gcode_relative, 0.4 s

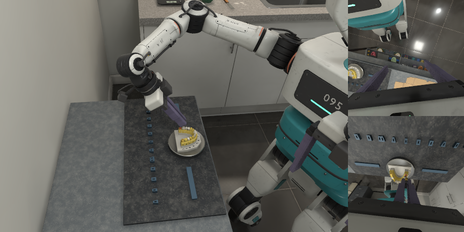R 393 -289 956, -50 26 -83, -47 -89 0, 9. L 322 137 1093, 0 0 -100, 0 100 0, 128. Camera 746 226 1584, -38 -61 -70, -86 51 3

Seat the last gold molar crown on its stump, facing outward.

T1 G91 G1 X1.9 Y2.4 Z-2.7 A0.1 B0.7 C-1.3 S0.0
